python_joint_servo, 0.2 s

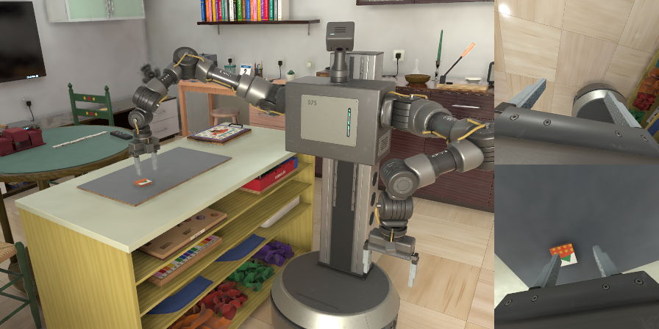R joints -38 123 8 89 -55 26 33, 444 -618 798, -1 0 -100, -98 20 1, 61. L joints 94 48 -111 108 -72 -3 149, 480 344 685, 0 0 -100, 0 -100 0, 110. Torso joints 551. Base. Camera 1494 593 1375, -77 -54 -34, -56 83 -3
right.servo_j([-0.669, 2.151, 0.138, 1.554, -0.964, 0.458, 0.572])
right.gripper.move(0.061)
left.servo_j([1.642, 0.833, -1.940, 1.878, -1.255, -0.048, 2.600])
left.gripper.move(0.110)
torso.move(0.551)
base.move(0.000, 0.000, 0.000)

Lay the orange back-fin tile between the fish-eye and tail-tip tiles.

right.servo_j([-0.777, 2.203, 0.188, 1.481, -0.908, 0.490, 0.566])
left.servo_j([1.642, 0.833, -1.940, 1.880, -1.256, -0.048, 2.601])
